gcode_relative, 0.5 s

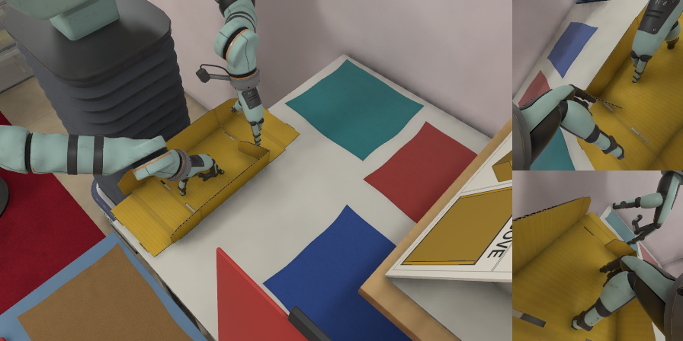R 456 -58 10, -1 -1 -100, 19 98 -1, 62, tips 13 -11 102, 13 91 103, 5 37 62. L 449 91 78, -31 5 -95, -94 14 31, 60, tips 13 10 103, 12 -88 104, 5 -36 63. Base. Camera 915 -334 780, -42 41 -81, 71 71 -1

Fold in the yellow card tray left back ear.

T1 G91 G1 X0.0 Y0.0 Z0.0 A0.0 B0.0 C0.0 S46.6
T2 G91 G1 X9.5 Y-25.9 Z-4.7 A0.0 B0.0 C0.0 S59.5
